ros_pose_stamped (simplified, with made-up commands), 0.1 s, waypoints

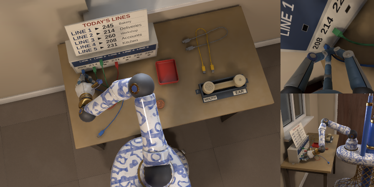R 583 232 57, 87 0 -50, -50 0 -87, 1, tips 0 2 145, 10 7 146, -8 9 147. Base. Camera 72 58 1510, 24 -5 -97, -22 -97 -1
pose: {position: {x: 0.5826, y: 0.2325, z: 0.0565}, orientation: {x: -0.612, y: 0.614, z: -0.352, w: 0.354}}
gripper: {position: 0.0012}
thumb: {thumb_x: 0.0000, thumb_y: 0.0016, thumb_z: 0.1450}
index: {index_x: 0.0097, index_y: 0.0074, index_z: 0.1455}
middle: {middle_x: -0.0083, middle_y: 0.0088, middle_z: 0.1472}
base: {forward: 0.0000, left: 0.0000, turn_left: 0.000}

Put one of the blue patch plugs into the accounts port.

pose: {position: {x: 0.5927, y: 0.2320, z: 0.0555}, orientation: {x: -0.611, y: 0.614, z: -0.353, w: 0.352}}
gripper: {position: 0.0003}
thumb: {thumb_x: 0.0000, thumb_y: 0.0046, thumb_z: 0.1432}
index: {index_x: 0.0039, index_y: 0.0021, index_z: 0.1422}
middle: {middle_x: -0.0007, middle_y: 0.0006, middle_z: 0.1420}
base: {forward: 0.0004, left: 0.0000, turn_left: -0.001}
